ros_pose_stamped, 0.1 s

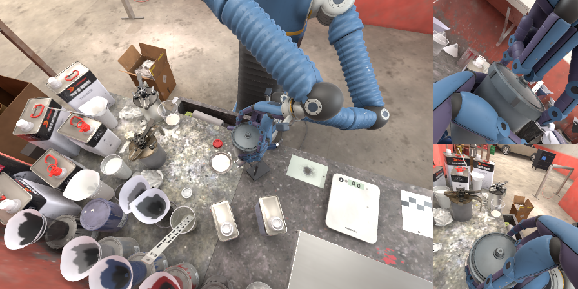R 801 104 266, 40 -23 -89, -56 -83 -3, 65, tips 16 -9 144, 15 105 142, 7 37 65, -9 36 58. L 815 67 212, 69 -72 -4, -72 -69 -2, 101, tips 14 29 136, 23 -91 141, 5 -82 144, -10 -87 139. Camera 1108 158 834, -38 -23 -89, -37 93 -7
right_pose: {position: {x: 0.8014, y: 0.1043, z: 0.2656}, orientation: {x: 0.927, y: -0.291, z: 0.231, w: 0.054}}
right_gripper: {position: 0.0648}
right_thumb: {thumb_x: 0.0163, thumb_y: -0.0089, thumb_z: 0.1445}
right_index: {index_x: 0.0146, index_y: 0.1051, index_z: 0.1417}
right_middle: {middle_x: 0.0069, middle_y: 0.0366, middle_z: 0.0655}
right_ring: {ring_x: -0.0089, ring_y: 0.0360, ring_z: 0.0578}
left_pose: {position: {x: 0.8153, y: 0.0671, z: 0.2116}, orientation: {x: 0.658, y: -0.291, z: 0.641, w: 0.266}}
left_gripper: {position: 0.1006}
left_thumb: {thumb_x: 0.0144, thumb_y: 0.0293, thumb_z: 0.1364}
left_index: {index_x: 0.0227, index_y: -0.0908, index_z: 0.1409}
left_middle: {middle_x: 0.0055, middle_y: -0.0818, middle_z: 0.1442}
left_ring: {ring_x: -0.0103, ring_y: -0.0872, ring_z: 0.1387}

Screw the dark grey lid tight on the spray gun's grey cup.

right_pose: {position: {x: 0.8003, y: 0.1055, z: 0.2638}, orientation: {x: 0.920, y: -0.311, z: 0.230, w: 0.060}}
right_gripper: {position: 0.0498}
right_thumb: {thumb_x: 0.0154, thumb_y: 0.0321, thumb_z: 0.1475}
right_index: {index_x: 0.0176, index_y: 0.0503, index_z: 0.1366}
right_middle: {middle_x: 0.0069, middle_y: 0.0366, middle_z: 0.0654}
left_pose: {position: {x: 0.8157, y: 0.0671, z: 0.2115}, orientation: {x: 0.662, y: -0.291, z: 0.637, w: 0.266}}
left_gripper: {position: 0.0858}
left_thumb: {thumb_x: 0.0148, thumb_y: -0.0010, thumb_z: 0.1455}
left_index: {index_x: 0.0217, index_y: -0.0634, index_z: 0.1398}
left_middle: {middle_x: 0.0052, middle_y: -0.0561, middle_z: 0.1352}
left_ring: {ring_x: -0.0095, ring_y: -0.0764, ring_z: 0.1371}
